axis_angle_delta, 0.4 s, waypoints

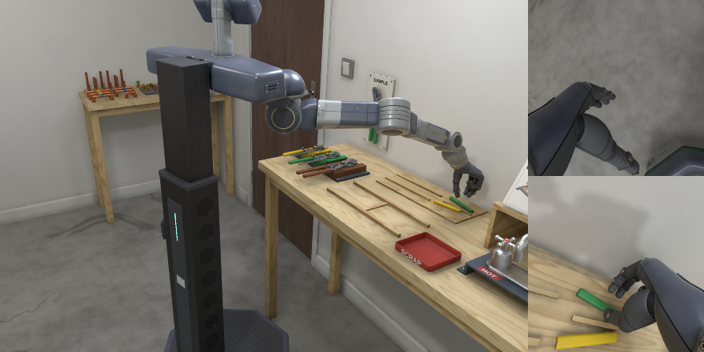R 643 -529 906, 0 0 -100, 90 -44 0, 23, tips 15 28 125, 24 66 126, 6 66 125, -10 40 66, -22 39 59. L 108 468 496, -9 -47 -88, -15 -87 48, 96, tips 15 12 123, 21 -106 124, 4 -106 125, -13 -107 122, -28 -104 102. Base. Camera -832 -1100 1612, 62 66 -41, 73 -68 0

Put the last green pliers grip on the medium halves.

right position: 0.5 0.9 -2.7; rotation: 0.12 -0.82 -0.56 0.7; gripper: 2.3; thumb: 0.0 0.0 0.0; index: 0.0 0.0 0.0; middle: 0.0 -0.1 0.0; ring: -0.1 0.0 0.0; little: 0.0 0.0 0.0
left position: 0.0 0.0 0.0
base: 0.0 0.0 0.0
